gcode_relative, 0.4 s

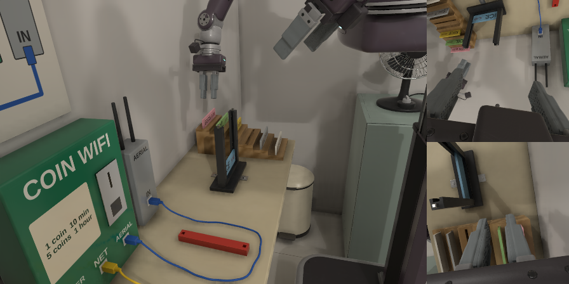R 521 23 223, 0 32 -95, 100 -1 -1, 24. L 234 314 404, 62 -29 -73, 45 89 2, 94. Camera 200 915 483, 31 -86 -41, -95 -30 -7

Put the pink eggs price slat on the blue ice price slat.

T1 G91 G1 X32.3 Y-56.1 Z-36.7 A1.1 B0.2 C0.2 S23.7
T2 G91 G1 X0.0 Y-0.7 Z0.2
